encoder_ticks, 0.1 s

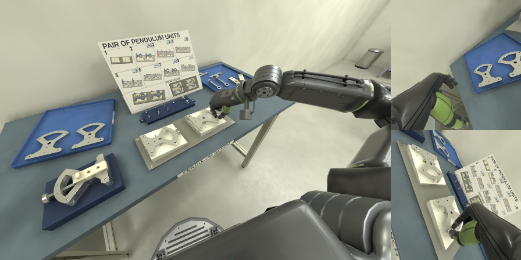R joints 117 74 -110 126 80 -51 7, 445 -245 59, 23 -12 -97, 69 72 7, 0, tips 15 37 125, 17 55 126, 6 44 68, -10 42 61, -21 40 55. L joints 109 86 -75 104 80 -91 30, 419 480 181, 1 0 -100, -96 -26 -1, 80, tips 15 1 124, 24 -95 125, 7 -94 125, -10 -40 66, -22 -39 60. Torso joints 290. Base. Camera 95 -25 408, 64 -22 -74, -33 -94 0
3375,2893,794,3481,2957,1471,2128,0,15,37,125,17,55,126,6,44,68,-10,42,61,-21,40,55,3285,3029,1197,3226,2956,1018,2386,80,15,1,124,24,-95,125,7,-94,125,-10,-40,66,-22,-39,60,290,0,0,2048

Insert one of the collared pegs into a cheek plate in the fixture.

3372,2891,793,3481,2954,1474,2130,0,16,42,123,17,50,124,6,44,68,-10,42,60,-21,40,55,3285,3029,1197,3226,2956,1017,2386,80,15,1,124,24,-96,125,7,-94,125,-10,-40,66,-21,-39,59,290,0,0,2048
